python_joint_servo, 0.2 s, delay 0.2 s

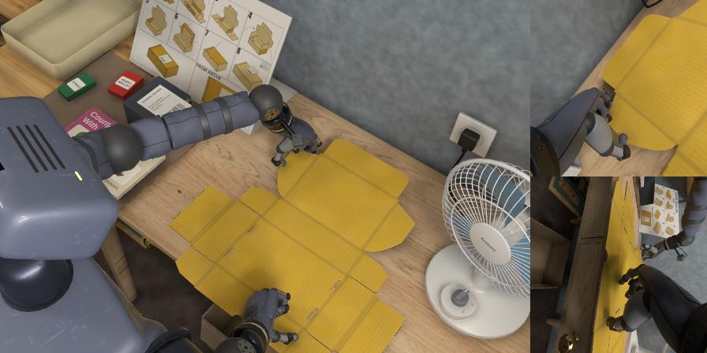R joints 9 43 -69 131 -28 -67 15, 366 -117 13, 58 -36 -73, 56 83 4, 46, tips 10 5 123, 15 89 125, 6 44 75, -10 40 66, -21 39 60. L joints 55 11 -49 50 43 -63 9, 681 106 15, -19 1 -98, -93 31 19, 34, tips 15 -13 110, 16 -80 111, 6 -44 74, -10 -40 66, -21 -39 60. Torso joints 679. Base. Camera -30 -393 1116, 46 38 -80, 64 -77 1
right.servo_j([0.160, 0.755, -1.213, 2.283, -0.492, -1.164, 0.260])
right.gripper.move(0.046)
right.move_thumb(0.010, 0.005, 0.123)
right.move_index(0.015, 0.089, 0.125)
right.move_middle(0.006, 0.044, 0.075)
right.move_ring(-0.010, 0.040, 0.066)
right.move_little(-0.021, 0.039, 0.060)
left.servo_j([0.959, 0.199, -0.856, 0.877, 0.744, -1.103, 0.161])
left.gripper.move(0.034)
left.move_thumb(0.015, -0.013, 0.110)
left.move_index(0.016, -0.080, 0.111)
left.move_middle(0.006, -0.044, 0.074)
left.move_ring(-0.010, -0.040, 0.066)
left.move_little(-0.021, -0.039, 0.060)
torso.move(0.679)
base.move(0.000, 0.000, 0.000)

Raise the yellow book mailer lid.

right.servo_j([0.174, 0.744, -1.216, 2.259, -0.451, -1.173, 0.238])
right.gripper.move(0.052)
right.move_thumb(0.011, 0.005, 0.123)
right.move_index(0.024, 0.099, 0.124)
right.move_middle(0.006, 0.043, 0.075)
left.servo_j([0.975, 0.249, -0.851, 1.022, 0.754, -1.213, 0.221])
left.gripper.move(0.033)
left.move_thumb(0.016, -0.013, 0.110)
left.move_index(0.016, -0.080, 0.110)
torso.move(0.678)
